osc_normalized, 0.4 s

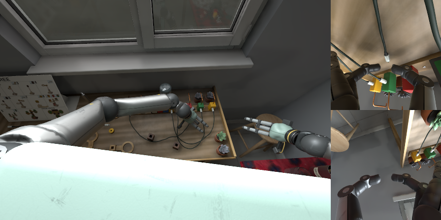R 429 -463 936, 62 12 -77, -3 99 13, 21, tips 0 -20 129, 23 102 129, 0 19 130, -23 103 129. L 495 -124 795, 28 -36 -89, 66 75 -10, 22, tips 0 21 129, 23 -103 129, 0 -19 131, -23 -103 129. Base. Camera 119 5 1555, 48 6 -88, 12 -99 0

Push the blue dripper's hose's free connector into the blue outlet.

[0.000, 0.000, 0.000, 0.000, 0.000, 0.000, 0.66, 0.000, 0.000, 0.000, 0.000, 0.000, 0.000, 0.000, 0.000, 0.000, 0.000, 0.000, 0.000, 0.009, -0.015, -0.065, 0.003, -0.012, -0.055, 0.66, 0.000, 0.000, 0.000, 0.000, 0.000, 0.000, 0.000, 0.000, 0.000, 0.000, 0.000, 0.000, 0.000, 0.000, 0.000]
